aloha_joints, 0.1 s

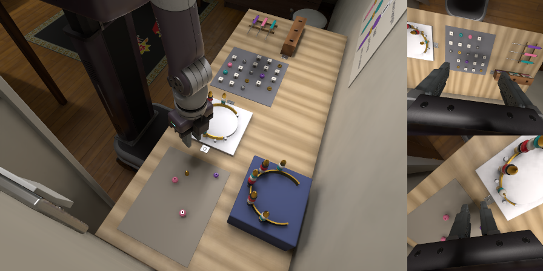R joints 16 21 80 65 1 14 6, 352 -270 858, -1 1 -100, 40 92 0, 22. L joints -10 24 2 134 1 20 9, 345 136 1062, 0 0 -100, 0 100 0, 94. Torso joints 831. Base. Camera 518 -566 1398, -22 49 -84, 90 44 3
[-0.177, 0.411, 0.035, 2.346, 0.016, 0.349, 0.161, 1.00, 0.276, 0.369, 1.404, 1.129, 0.025, 0.250, 0.107, 0.23, 0.831, 0.000, 0.000, 0.000]

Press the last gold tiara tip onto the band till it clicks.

[-0.177, 0.412, 0.035, 2.346, 0.014, 0.350, 0.164, 1.00, 0.378, 0.519, 1.339, 1.010, -0.015, 0.277, 0.064, 0.23, 0.831, 0.000, 0.000, 0.000]
